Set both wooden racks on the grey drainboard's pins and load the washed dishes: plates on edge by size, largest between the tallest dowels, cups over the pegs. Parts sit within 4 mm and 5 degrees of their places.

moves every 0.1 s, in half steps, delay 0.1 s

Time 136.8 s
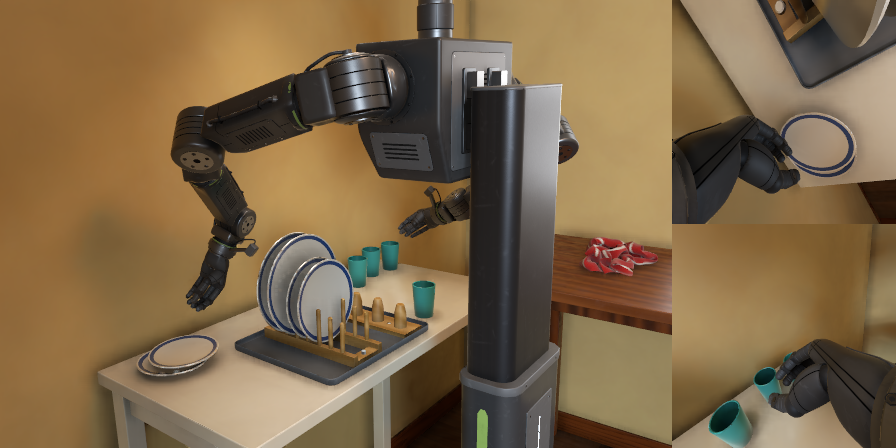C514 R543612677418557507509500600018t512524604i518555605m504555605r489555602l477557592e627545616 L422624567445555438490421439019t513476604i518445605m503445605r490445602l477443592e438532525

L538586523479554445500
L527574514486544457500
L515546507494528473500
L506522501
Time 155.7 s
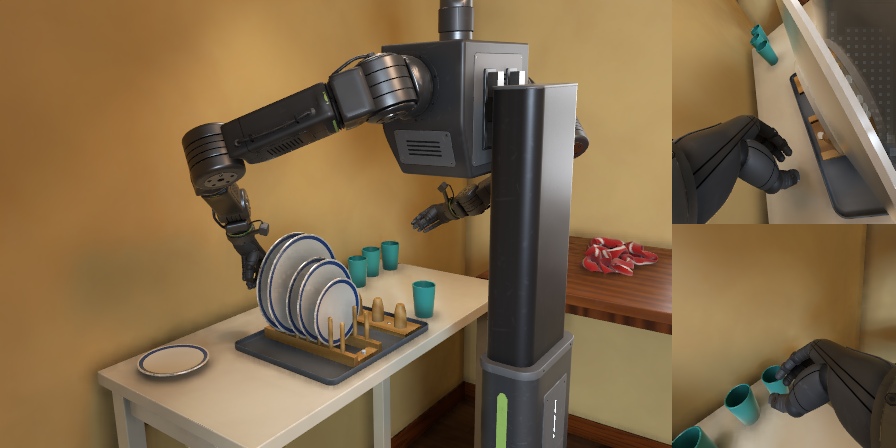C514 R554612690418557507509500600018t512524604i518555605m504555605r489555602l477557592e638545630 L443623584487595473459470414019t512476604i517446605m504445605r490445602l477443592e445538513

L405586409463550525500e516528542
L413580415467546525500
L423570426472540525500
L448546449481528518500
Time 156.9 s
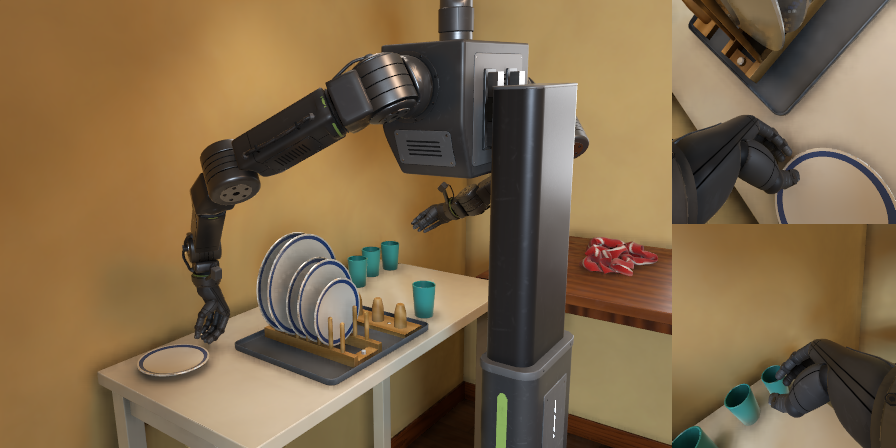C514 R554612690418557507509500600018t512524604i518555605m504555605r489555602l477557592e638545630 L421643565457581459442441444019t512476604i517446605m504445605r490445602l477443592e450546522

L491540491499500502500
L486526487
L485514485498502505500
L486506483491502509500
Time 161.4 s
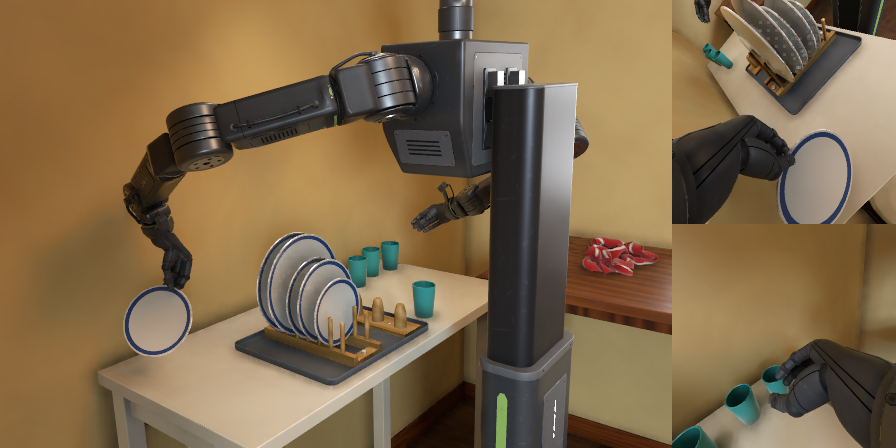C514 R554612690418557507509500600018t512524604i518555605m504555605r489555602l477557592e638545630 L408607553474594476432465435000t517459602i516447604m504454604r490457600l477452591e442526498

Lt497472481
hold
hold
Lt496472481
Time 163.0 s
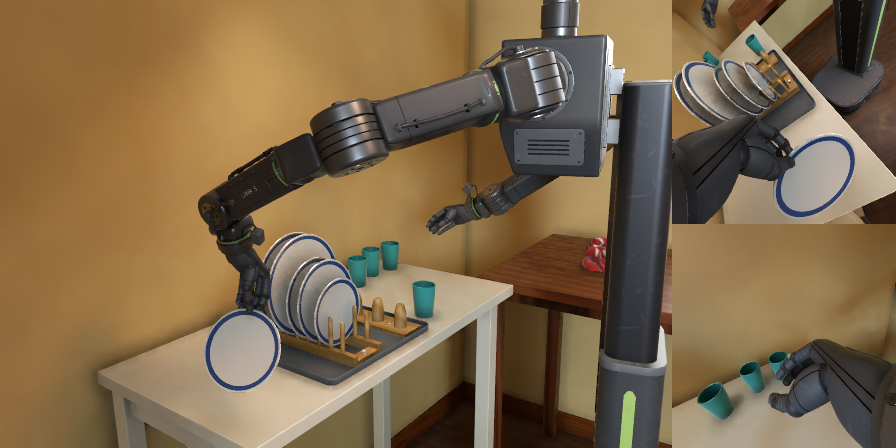C514 R566612679419557485482500598018t512524604i518555605m504555605r489555602l477557592e663545644 L460606509482594471452465420000t514460603i518449604m503453605r489456601l477452591e510526463

Lt496471480i499518492m501513493r501502499 B488493510
hold
hold
Li497516493r500503499
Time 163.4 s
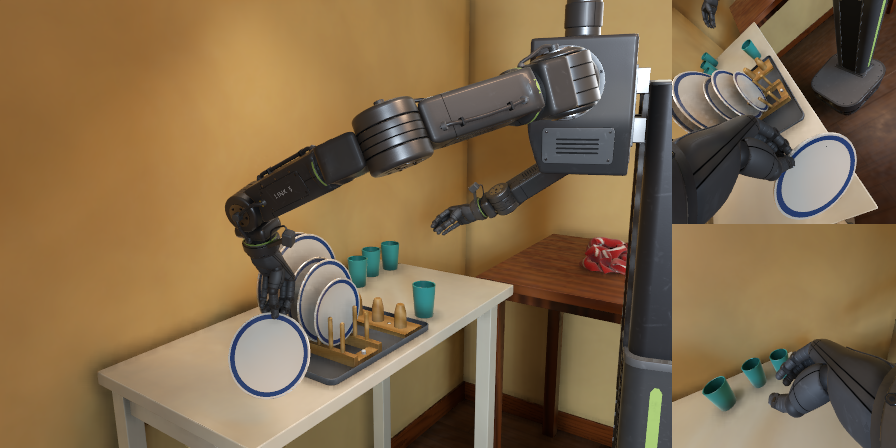C514 R567612678420557483480500598018t512524604i518555605m504555605r489555602l477557592e665545645 L466606505482594470454465418000t515461603i520450604m507452606r490457601l477452591e515526462

hold
hold
Lm497514492r501500500
hold
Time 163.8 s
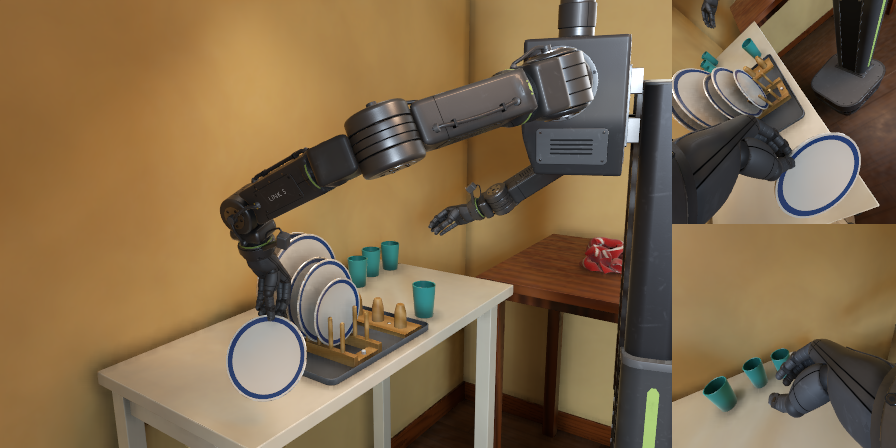C514 R567611678420557483480500598018t512524604i518555605m504555605r489555602l477557592e665545645 L466606505483594470454466418000t515461603i518450604m508452606r490458600l477452591e515526461

hold
L518488523511484496500m496515491r500502499
L538476548521466492500
L561464573532448488500r500503499
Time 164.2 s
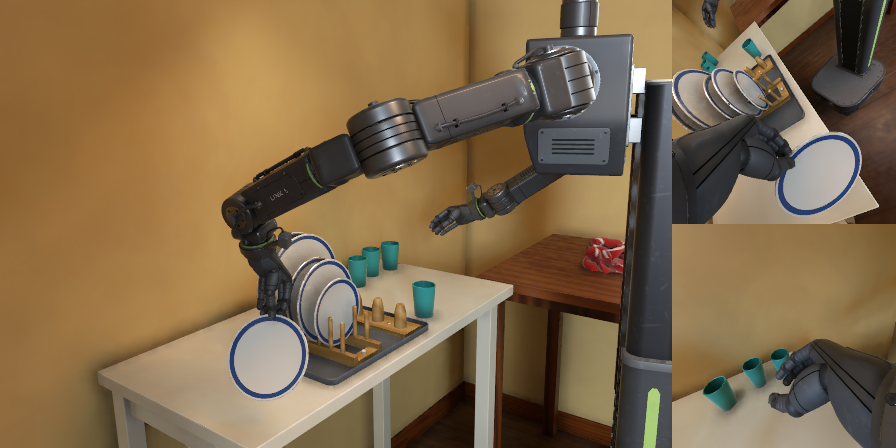C514 R566612678420558483480500598018t512524604i518555605m504555605r489555602l477557592e665545645 L467606507485595472457468416000t514461603i518449604m505452605r490458600l477452591e516526460

L574458585538436488500t497471480i499517492m500513492
L582454596545430492500e531488441
L585454599548426495500m502512493r501500500e532484442
L582456596548428500500
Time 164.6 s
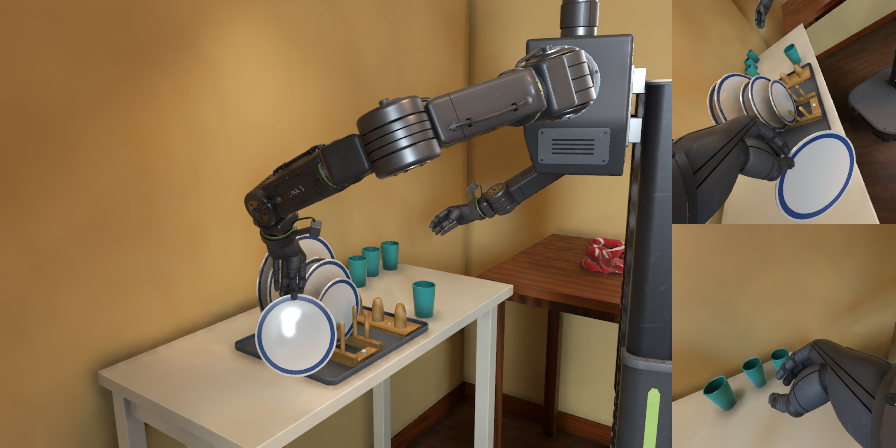C514 R567612678420557483480500598018t512524604i518555605m504555605r489555602l477557592e665545645 L478600521496599489487489402000t514461603i517449604m501454604r490459600l477452591e520524451

L578458590546432501500
L576460584544440504500e525508469
L575464582541446507500e528540475
L572466578537450510500e537576481
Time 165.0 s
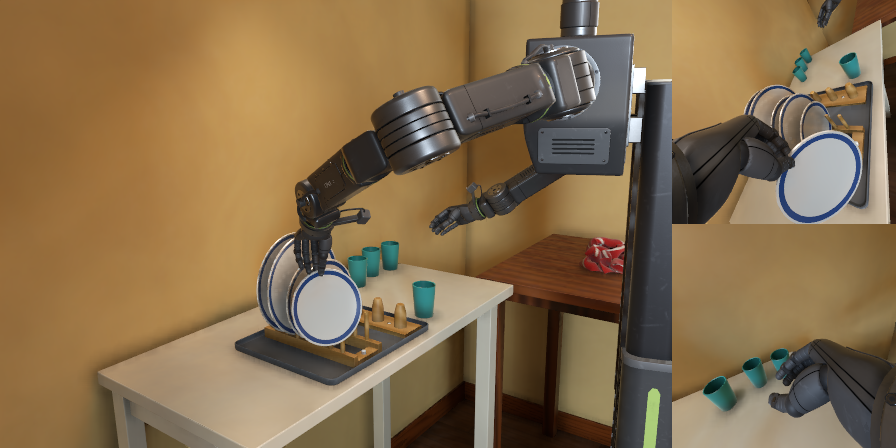C514 R567612678420557483480500598018t512524604i518555605m504555605r489555602l477557592e665545645 L490594536495599511524512404000t514461603i518449604m507453605r491458600l477452591e525525445

L566466573536450512500e540596494
L560468571535450515500
L551472562532452516500m498514493r500501499
L540486548525462513500
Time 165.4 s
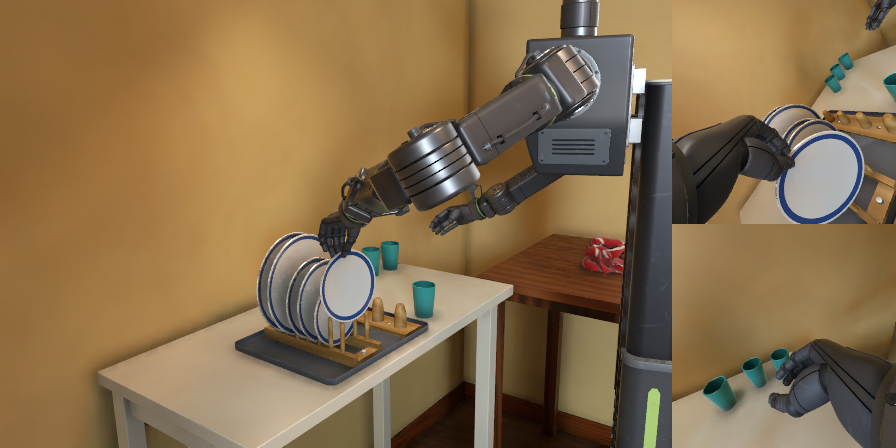C514 R567612678420557483480500598018t512524604i518555605m504555605r489555602l477557592e665545645 L501589549484595526546531417000t514461603i518449604m506453605r491458600l477452591e530540445

L526502531517474510500
L513518515i500518492m502511494
L506524505
L503518499
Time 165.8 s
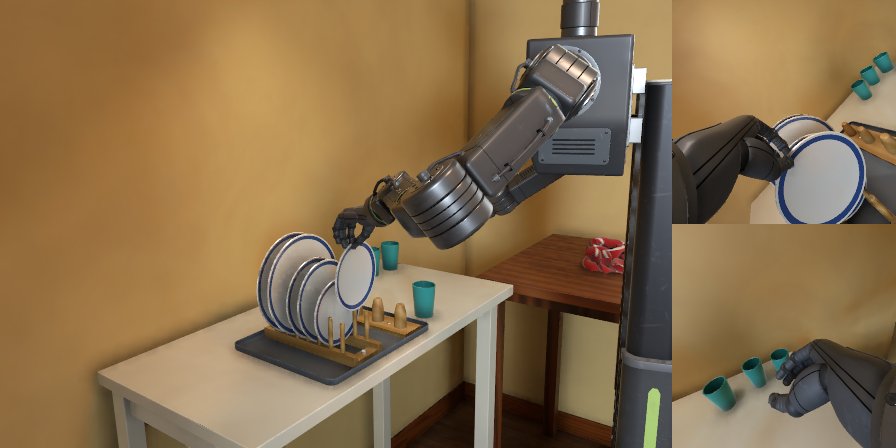C514 R567612678420557483480500598018t512524604i518555605m504555605r489555602l477557592e665545645 L505589554475591532556541427000t513461603i522450604m501454605r491457600l477452591e534549448

Li494509496
Lt500468479i493506497
Li494508497r500505498
Lt501469481i496516493m504515492l500501500
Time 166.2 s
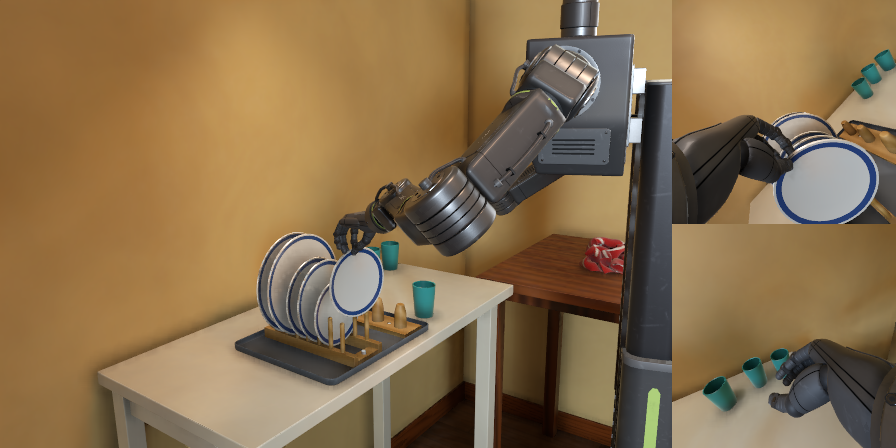C514 R567612678420557483480500598018t512524604i518555605m504555605r489555602l477557592e665545645 L505591554475591532555541428000t511460602i520448604m500452605r490456600l477452591e534550448

Lt500472482i497521490
L496498500500496500500
L488498503500492500500
L482496505500490500500t501470480i495516492r501505498
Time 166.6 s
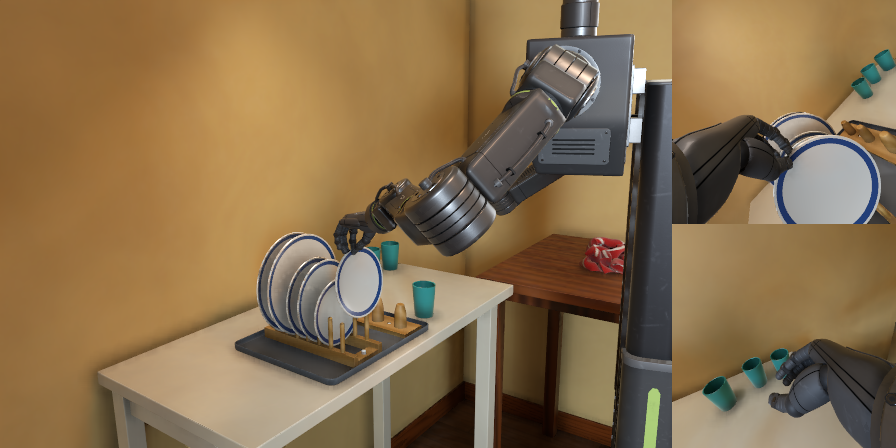C514 R567612678420557483480500598018t512524604i518555605m504555605r489555602l477557592e665545645 L505591555475591532556541428000t511461603i523451604m501452606r490455601l477453591e534550449

L480496506500488500500t502468479i494513494r501506497
L479496508500488500500
L481496509502488501500t502469480i497516493m503516491
L487496505502490501500i498518491r501504498
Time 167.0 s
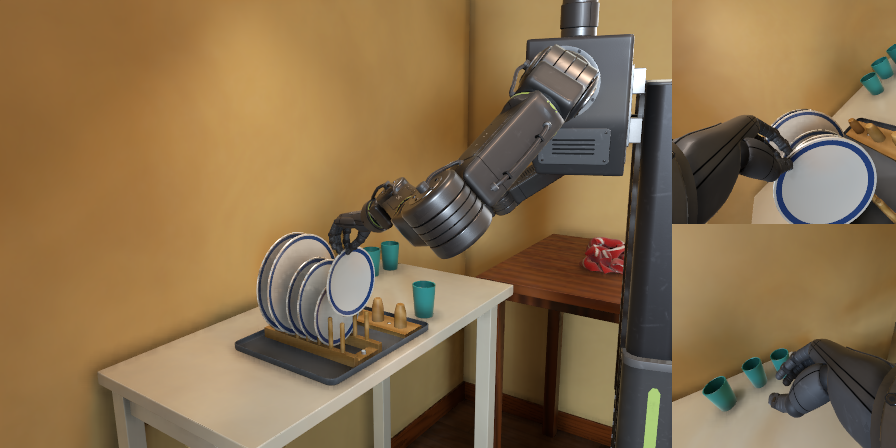C514 R567612678420557483480500598018t512524604i518555605m504555605r489555602l477557592e665545645 L501591556473591530561540432000t511461603i519449604m501453606r490457600l477453591e533552452

L493496501
hold
hold
hold
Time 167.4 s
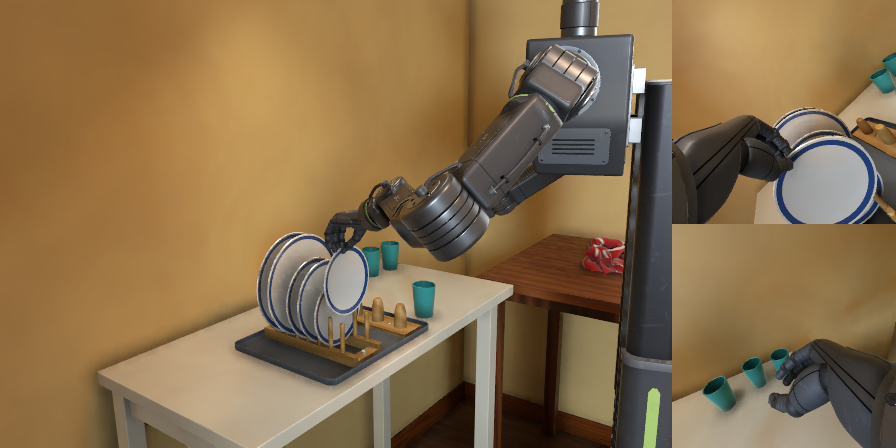C514 R567612678420557483480500598018t512524604i518555605m504555605r489555602l477557592e665545645 L500591557472591530563541434000t511461603i519450604m505452606r490456600l477453591e533553453

L501506498500502500500t503469480
L498516499
L501532498501504503500
L504544495504502506500
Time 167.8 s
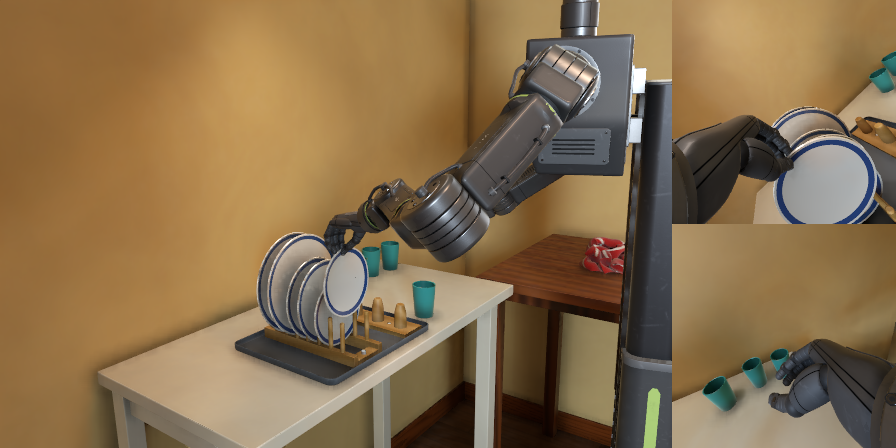C514 R567612678420557483480500598018t512524604i518555605m504555605r489555602l477557592e665545645 L499593557472591530562541433000t512461603i519450604m505452606r490456600l477453591e534554453

L511554490510502511500
L515558485513500515500
L518560484513500515500
L515558485512500512500
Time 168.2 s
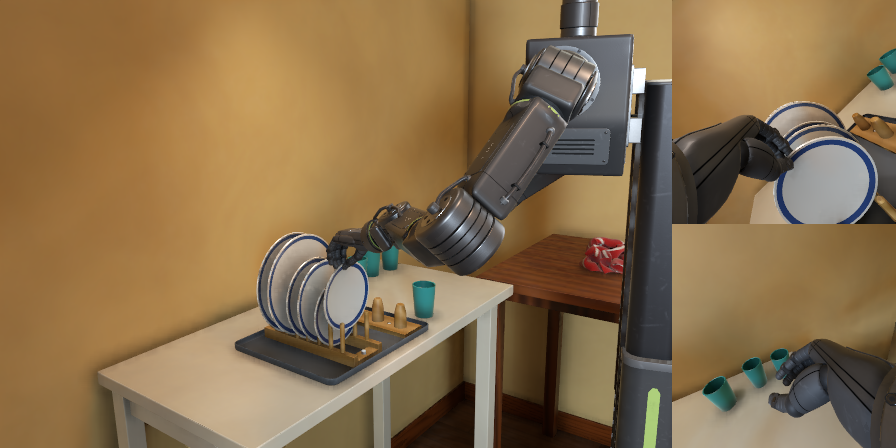C514 R567612678420557483480500598018t512524604i518555605m504555605r489555602l477557592e665545645 L501602556466587535559549436000t512461603i519450604m505452606r490456600l477453591e541560452

L511552490508500508500t504469480m499516490e539530502
L507544494e526522505
L504530495e513512506
hold
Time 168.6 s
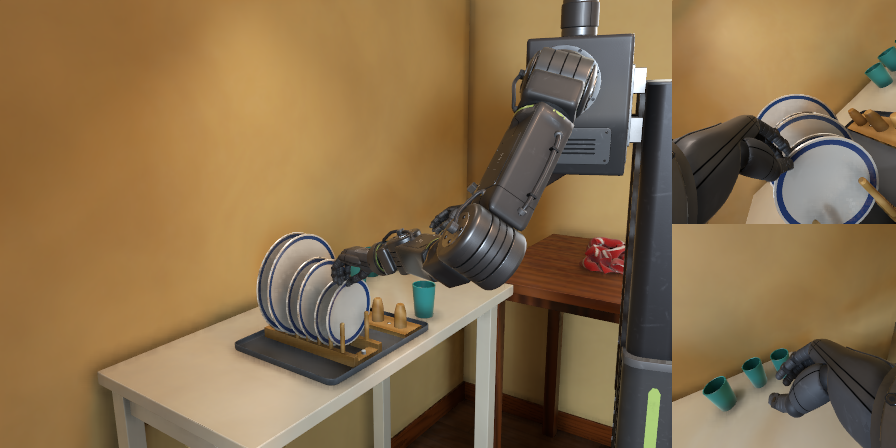C514 R567612678420558483479500598018t512524604i518555605m504555605r489555602l477557592e665545645 L502610554464585538557553437000t512461603i519450604m503453605r490457600l477453591e546564452

hold
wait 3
L500500500t502483492i499510496m501508496r500502499
Lt500501500i500501500m500501500r500501500
Li500499500m500499500r500499500l500499500
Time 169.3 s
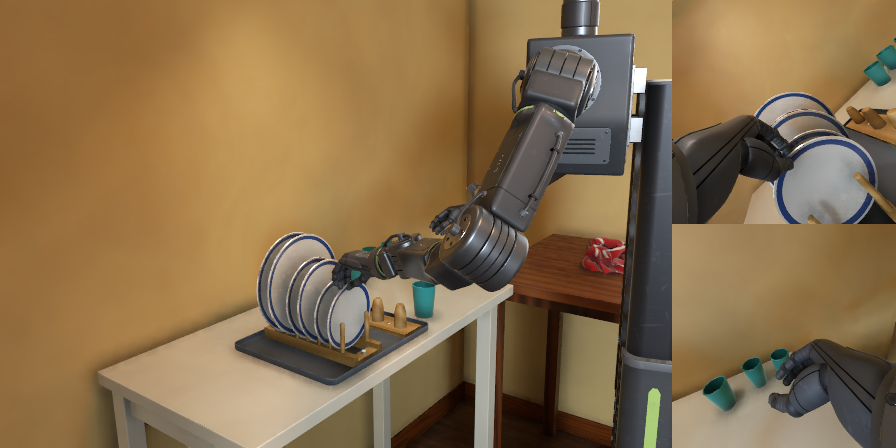C514 R567612678420557483480500598018t512524604i518555605m504555605r489555602l477557592e665545645 L502610554463585538557553437000t512462603i519449604m503452606r490457600l477453591e546564452

Lt500501500i500499500m500499500r500498500l500498500
Lt500501500i500498500m500498500r500497500l500497500
Lt500502500i500498500m500498500r500496500l500496500
Lt500510500i499494500m500495499r500492501l500494500
Lt500511500m500496499r500493502l500495500
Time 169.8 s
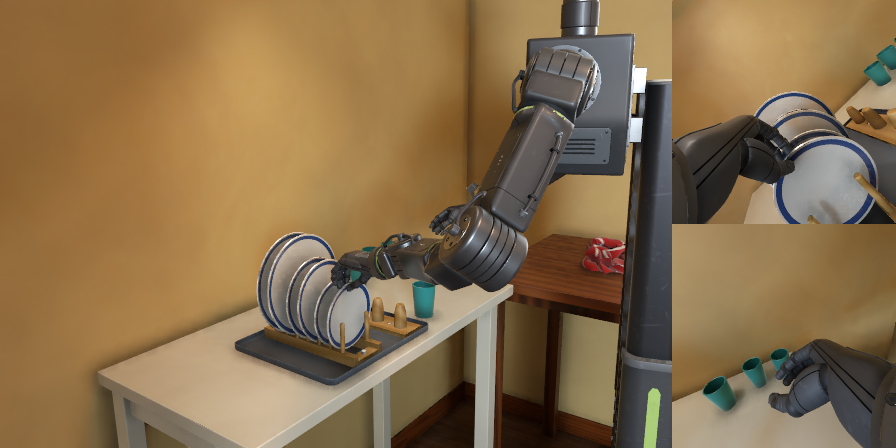C514 R567612678420557483480500598018t512524604i518555605m504555605r489555602l477557592e665545645 L502610555463585538557553437005t512465604i519446605m503449606r490453600l477449591e546564452

Lt501509501i499496501l500496500
Li499500501m501500500r499497501
Li499502500
Li500504500
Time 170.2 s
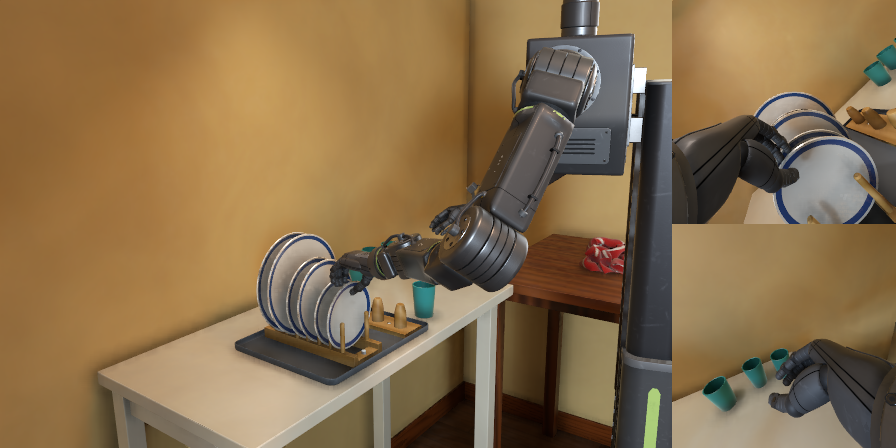C514 R567612678420557483480500598018t512524604i518555605m504555605r489555602l477557592e665545645 L502610555463585538557553437018t513475604i518443605m504446605r489446602l477444591e547564452

L502492496i500504500
L503482497
L504466495
L504452495
L510442491
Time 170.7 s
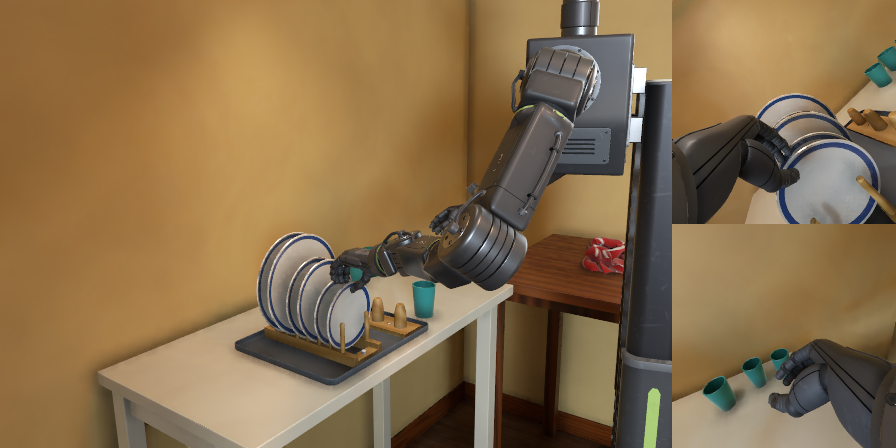C514 R567612678420557483480500598018t512524604i518555605m504555605r489555602l477557592e665545645 L502607554463585538557553437017t513475605i518446605m504447605r489446602l477444591e545562451

L520440485
L536448472
L556464457e517468453
L571480444e530468443
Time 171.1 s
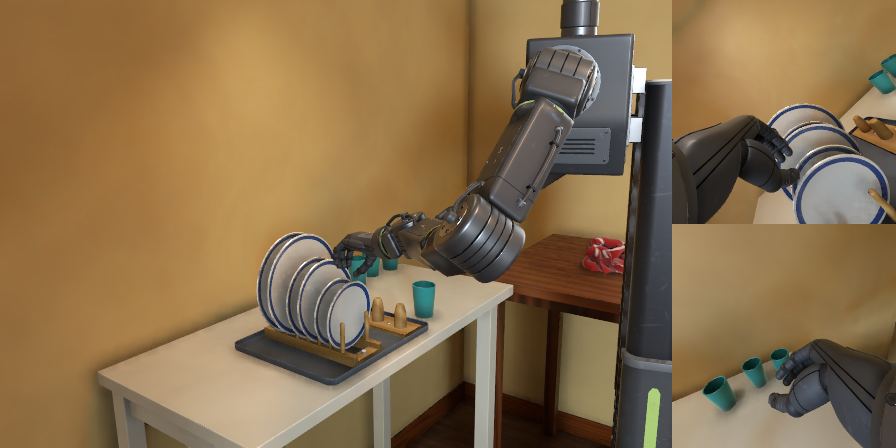C514 R567612678420557483479500598018t512524604i518555605m504555605r489555602l477557592e665545645 L505598552463585538557553437017t513475605i518446605m504447605r489446602l477444591e545558446

L580490437e539466441
L570496446e535472450
L546498466
hold
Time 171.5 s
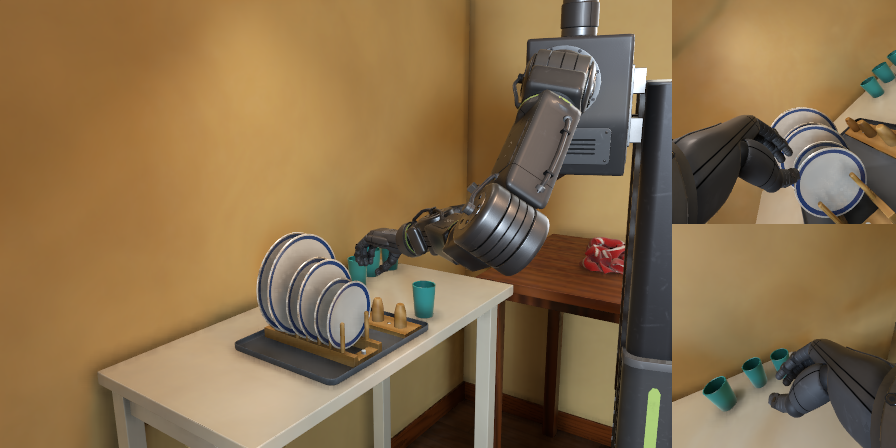C514 R567612678420557483479500598018t512524604i518555605m504555605r489555602l477557592e665545645 L517596543463585538557553437017t513475605i518446605m504447605r489446602l477444591e551553438

L507500494
hold
hold
hold
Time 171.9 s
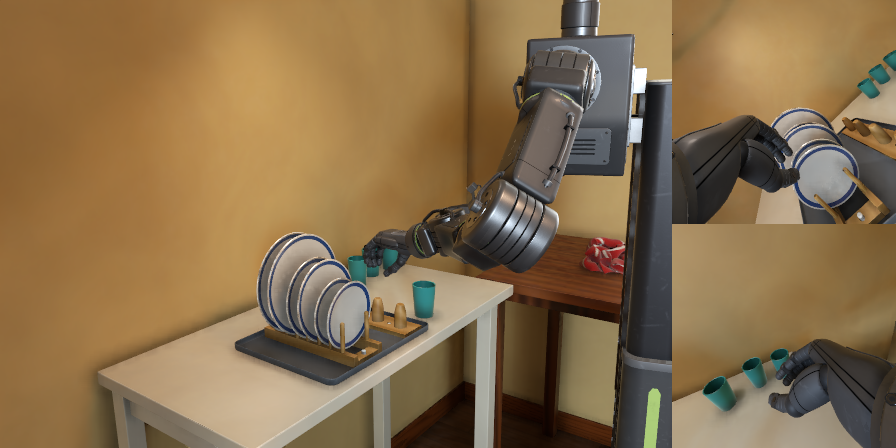C514 R567612678420557483480500598018t512524604i518555605m504555605r489555602l477557592e665545645 L519597542464585538557553437017t513475605i518446605m504447605r489446602l477444591e551553437

R503508499e500510500 L501508498e500508500
R501524498e500526500 L501524498e500524500
R501544498e501546498 L501544498e500544500
R501558498e500562496 L501560498e502558501
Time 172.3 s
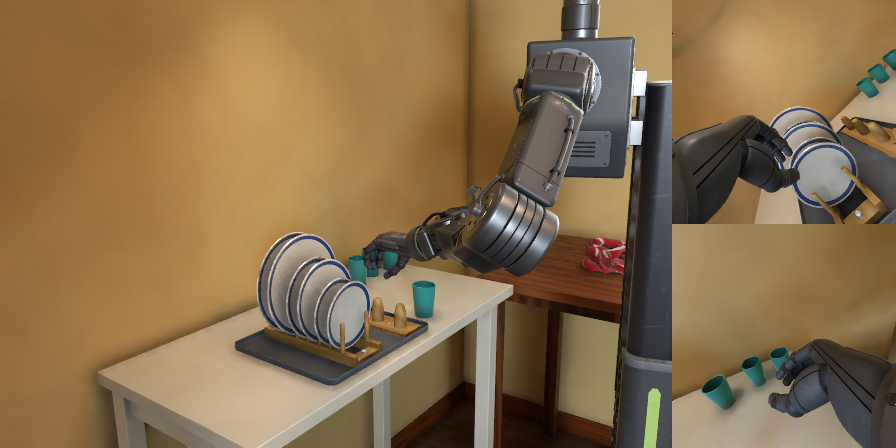C514 R567615678420557483479500598018t512524604i518555605m504555605r489555602l477557592e665548645 L519600542463585538557553437017t513475605i518446605m504447605r489446602l477444591e551556437

R501568498e499572493 L501570498e504564502
R503564499e500566496 L501566498e504562502
R503560499e499562497 L501560498e502560501
R503552499e501552503 L501552498e498556499
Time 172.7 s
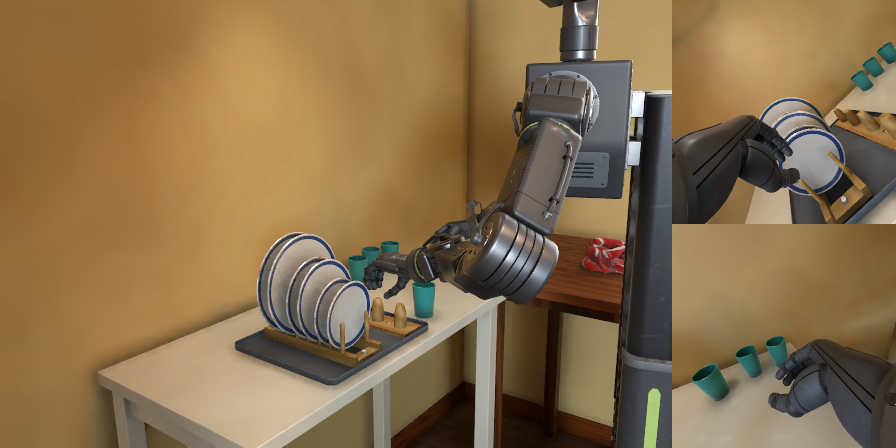C514 R567626678420557483480500598018t512524604i518555605m504555605r489555602l477557592e665559644 L518611542463585538557553437017t513475605i518446605m504447605r489446602l477444591e552566437

R501542498e500540509 L501540498e495550498
L501524498
hold
hold
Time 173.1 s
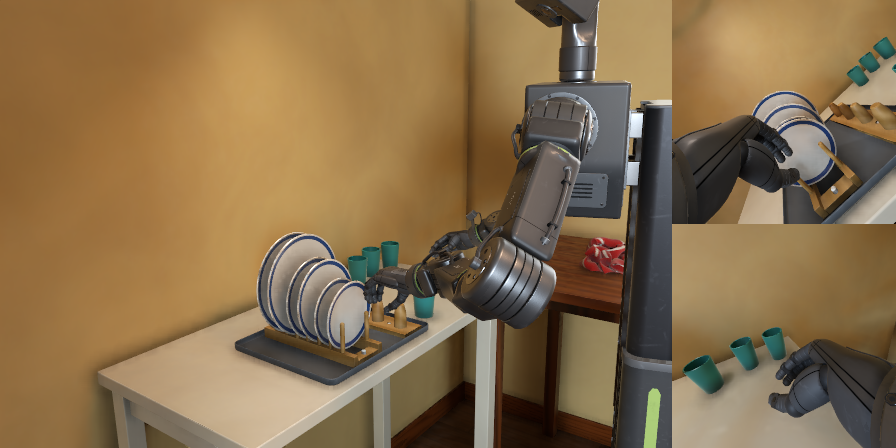C514 R567631678420557483480500598018t512524604i518555605m504555605r489555602l477557592e665564645 L518616542464585538557553437017t513475605i518446605m504447605r489446602l477444591e551572437

hold
R494498464500486500500t500496500i500504500m500503500r500504500l500504500 L510476522512506508500t500503500i500497500m500496500r500497500l500496500
R485496430500470500500t500490500i500509500m500509500r500509500l500509500 L518452548525514513500t500509500i500491500m500491500r500491500l500491500
R476496391500452500500t500485500i500514500m500514500r500514500l500513500 L527424573538522519500t500514500i500486500m500486500r500486500l500488500
R473494370500442500500t500483500i500517500m500517500r500516500l501514500 L532410586546526520500t500517500i500483500m500483500r500484501l500483500
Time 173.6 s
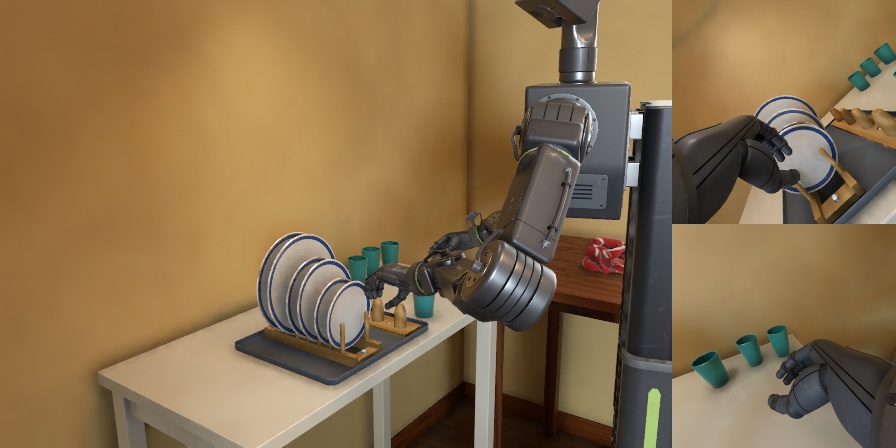C514 R565631672422558476471500596029t512519604i518560605m504560605r489561602l477563592e666564644 L520611546462580545552559439027t513480605i518441605m504441605r489441602l477439591e552575438

R468494355500436500500t500482500i500518500m500518500r500516500l501513498 L534402596552528521500t500518500i500482500m500482500r500482500l500483498e516556542
R465492347500434500500t500484500i500515500m500515500r500515500l500511497 L536396601556530521500t500514500i500486500m500486500r500486500l500488497e519566556
R462492345500432500500l500509496 L534394605559532520500e525576572
R463492348500434500500l499506497 L534394605560532518500e533582589
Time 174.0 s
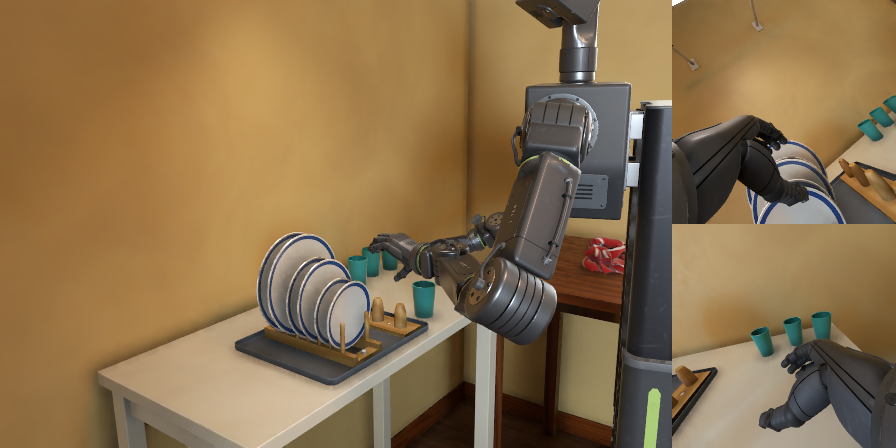C514 R561630648434558452441500581071t512498605i518581605m504581606r489581602l477578591e666569641 L525595562463560571536580452067t513500605i518421606m504421605r489421602l477421590e555584446

R466492360499438502500l499505498 L532396604560532513500e527578602
R471492378499446502500 L531400602559530511500e492558606
R481494415499462502500 L530406594553528508500
L529418583547524508500
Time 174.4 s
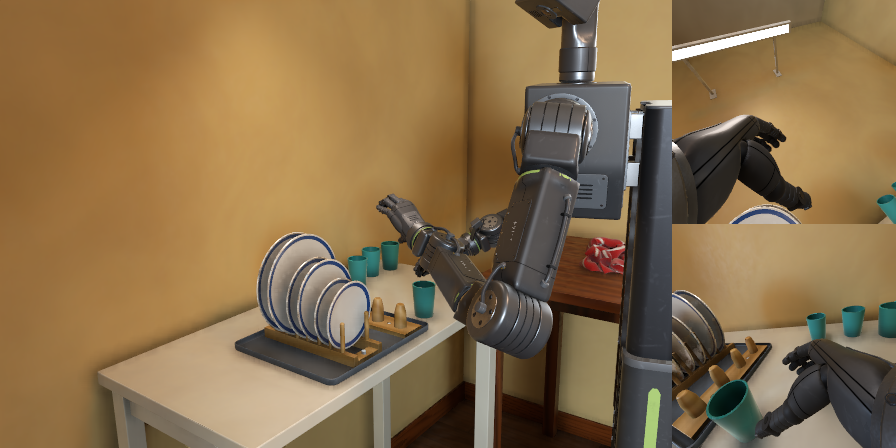C514 R556629626453557433418500557076t512495604i518583605m504583606r489584602l477583588e662573641 L530578580473531591523594475070t513502605i518419606m504419605r489419602l477422590e555595462

L521442555532518506500
hold
L508486508
hold
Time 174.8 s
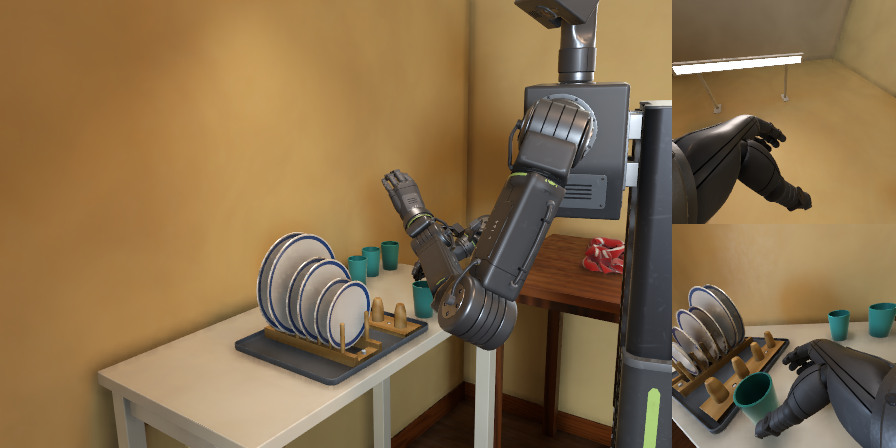C514 R555629623457557430415500552076t512495604i518583605m504583606r489584602l476584588e661573641 L533569589481514597519598490070t513502605i518419606m504419605r489419602l477422590e548594470

hold
hold
hold
hold
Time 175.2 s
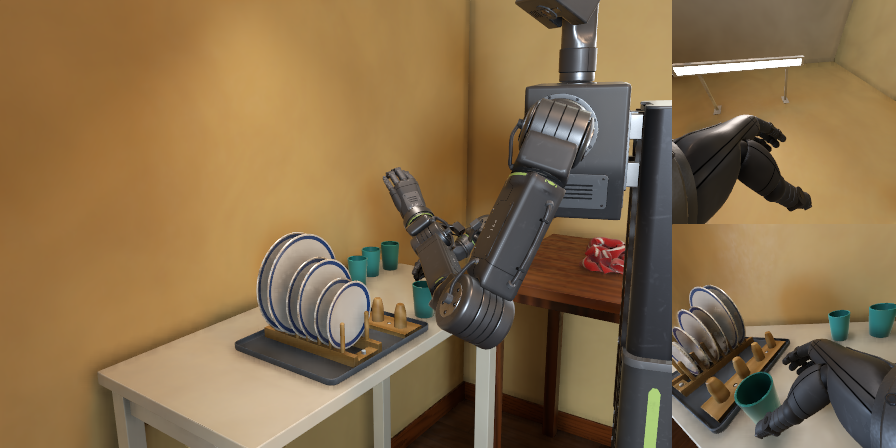C514 R555629623457557430415500552076t512495604i518583605m504583606r489584602l476584588e661574641 L533568589481513597519598490070t513502605i518419606m504419605r489419602l477422590e548594471

R501500498
hold
R500500500
hold
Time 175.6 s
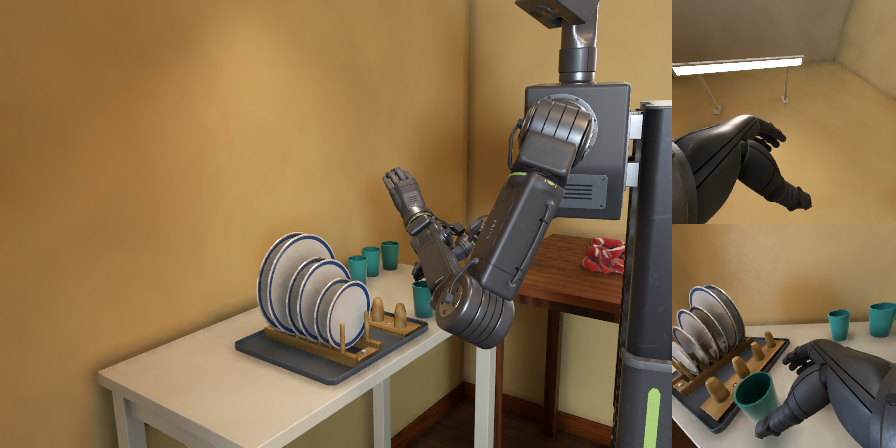C514 R555629623457557430415500552076t512495604i518583605m504583606r489584602l476584588e661574641 L534568589481513597519598490070t513502605i518419606m504419605r489419602l477422590e548594471

hold
hold
hold
R490512478
R477526459501500498500
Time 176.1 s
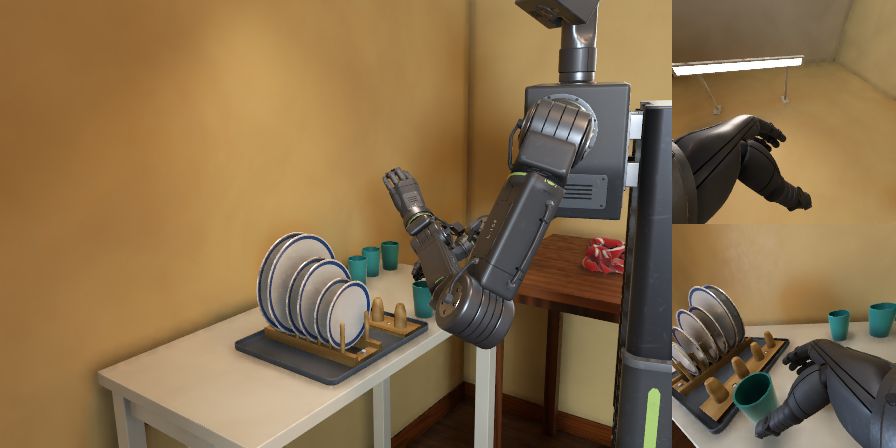C514 R555629622457557430415500552076t512495604i518583605m504583606r489584602l476584588e661574641 L534568589481513597519598490070t513502605i518419606m504419605r489419602l477422590e548594471

R467536446e435494543
R468536449e421482555
R481526465e438482545
Re464486528
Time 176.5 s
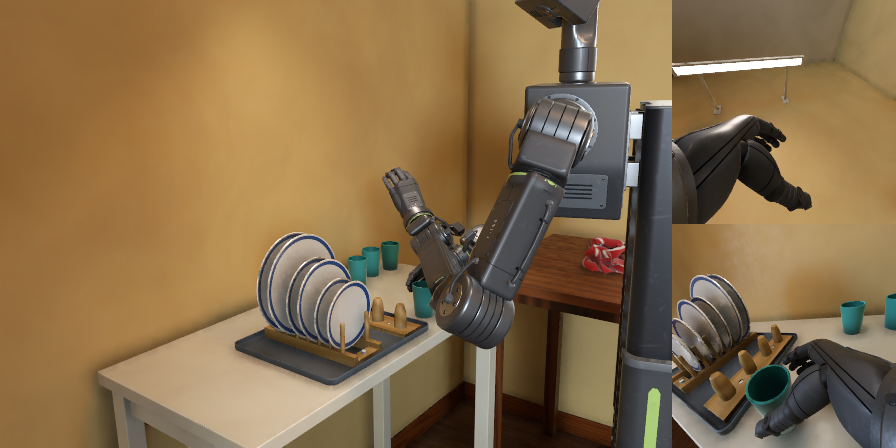C514 R549635614457558430415500552076t512495604i518583605m504583606r489584602l476584588e650573647 L533568589481514597519598490070t513502605i518419606m504419605r489419602l477422590e548594471

hold
hold
hold
hold
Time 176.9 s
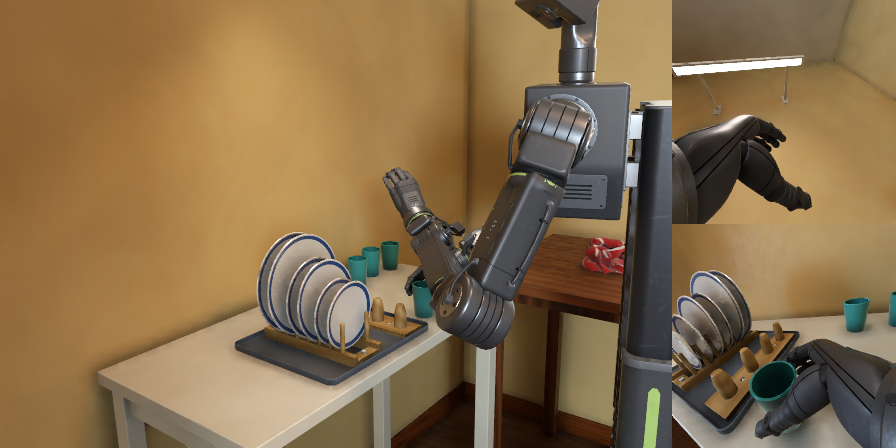C514 R549636614457558430415500552076t512495604i518583605m504583606r489584602l476584588e648572649 L534568589481513597519598490070t513502605i518419606m504419605r489419602l477422590e548595471

Rt500506500i500494500m500495500r500495500l500496502
Rt500511500i500489500m500489500r500489500l501491504
Rt500511500i500488500m500489500r500489500l501490503
Rt500510500i500489500m500488500r500489500l500489502
Rt500502500i500499500m500499500r500494500l500494500
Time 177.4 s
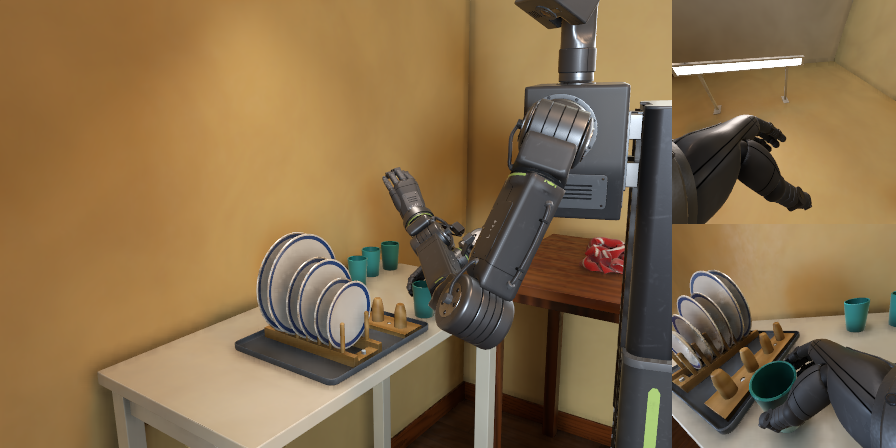C514 R549636614457558430415500552054t512505605i518572605m504573606r489573602l477574592e648572649 L533568589481513597519598490070t513502605i518419606m504419605r489419602l477422590e548595471

Rt501507500i500497500m500499500r500495500l500496500
Rt501512499i500495499m500499499
Rt501513499i499493499m500497499
Rt501513499i499491499m500495499r500498500l500498500
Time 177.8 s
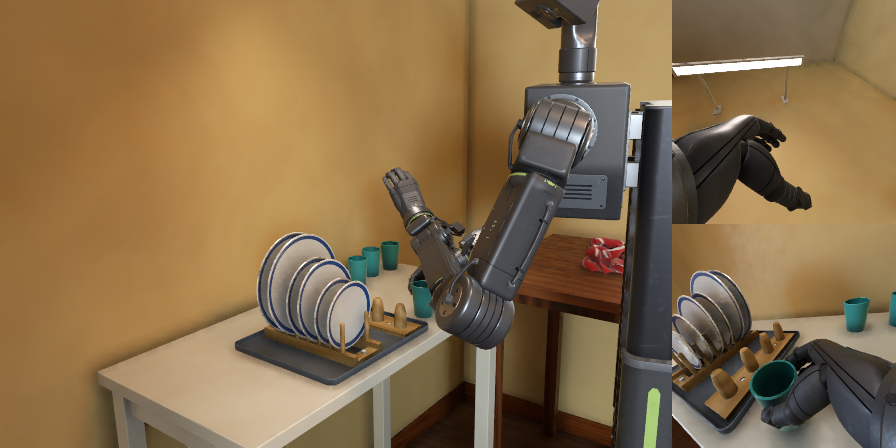C514 R549636614457558430415500552050t513508605i518571605m504571605r489567602l477569592e648572649 L533568589481514597519598490070t513502605i518419606m504419605r489419602l477422590e548595471

Rt501513499i500489500m500494500r500497500l500497500
R501496498
R501492498
R499476497499502502500
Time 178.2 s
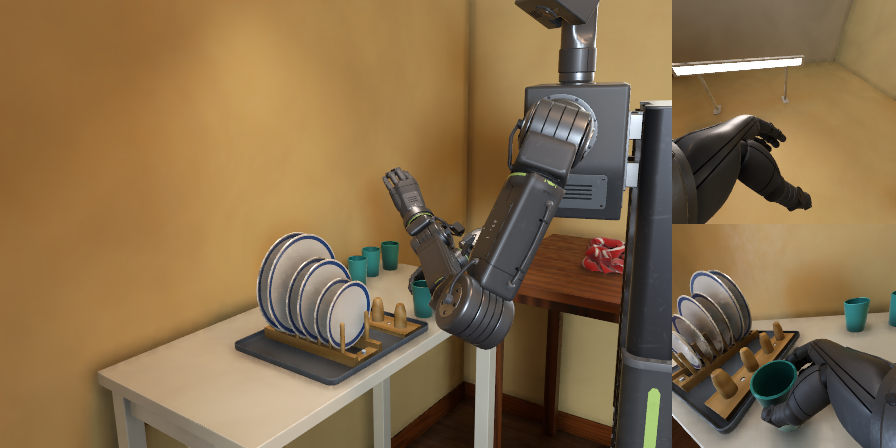C514 R549636614457558430415500552049t513508605i518570606m504570606r489565602l477566592e648572649 L533568589481513597519598490070t513502605i518419606m504419605r489419602l477422590e548595471

R499458497
R499436497495508506500
R497420497487518514500
R494408493475528526500
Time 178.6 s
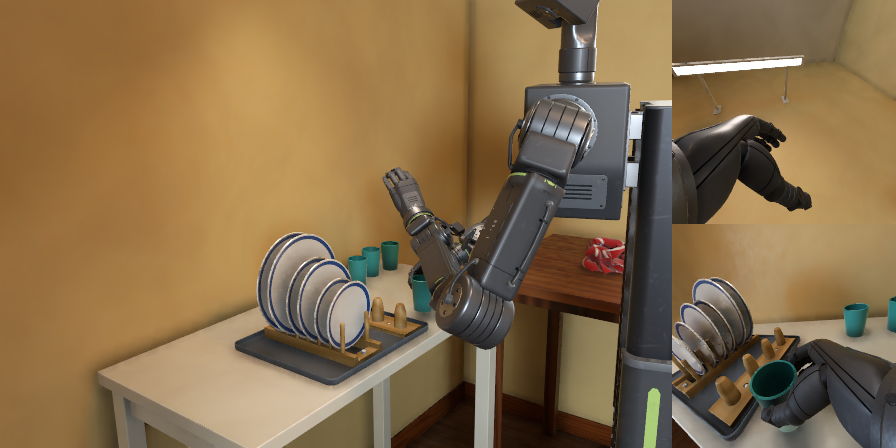C514 R549629614455556431416499554049t513508605i518570606m504570606r489565602l477566592e647565654 L533568589481513597519598490070t513502605i518419606m504419605r489419602l477422590e548595471

R491400490461536539500t500514498i499491499m500496499
R487398490451538551500
R485396489443536560500e523540464
R483396488438528565500
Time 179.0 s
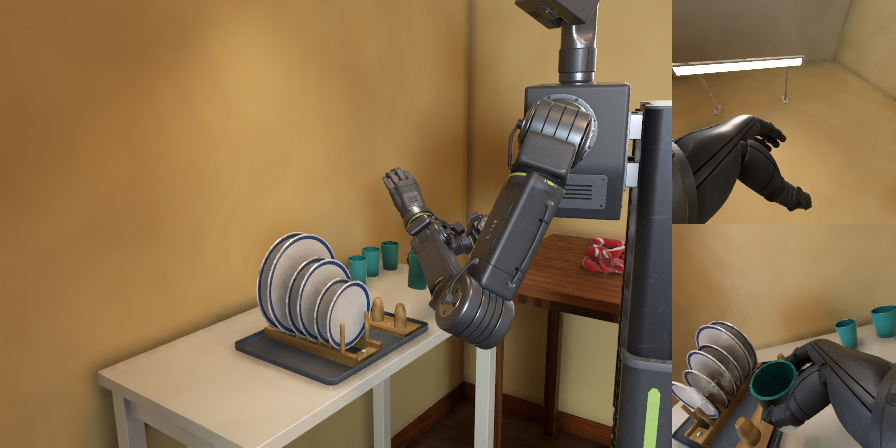C514 R546613613433531433428496570049t512508604i517570605m503570605r489565602l477566592e653567650 L534568589481513597519598490070t513502605i518419606m504419605r489419602l477422590e548594471

R481396489437520568500
R479398488436508570500
R477396488435500572500
R475398487437490573500
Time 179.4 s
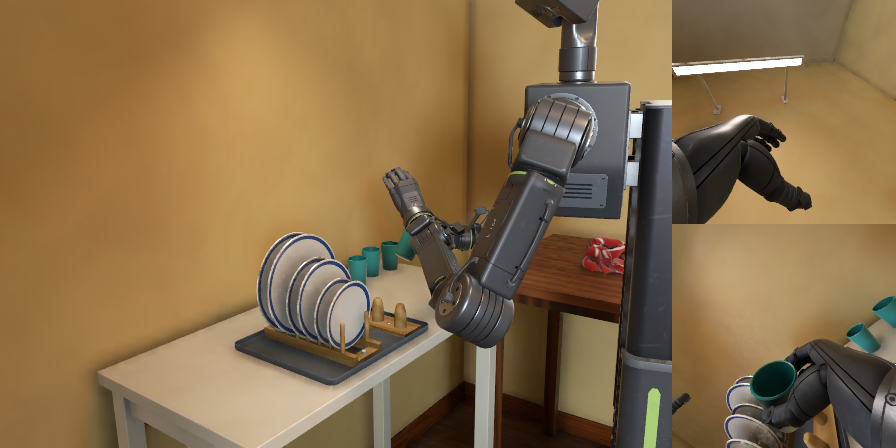C514 R543595612423481439438498578049t512508604i517570605m503570605r489565602l477566592e650575645 L533568589481514597519598490070t513502605i518419606m504419605r489419602l477422590e548594470

R473400488440482570500
R474406489447476566500
R476412489454474558500
R482432492464478545500 L499500508
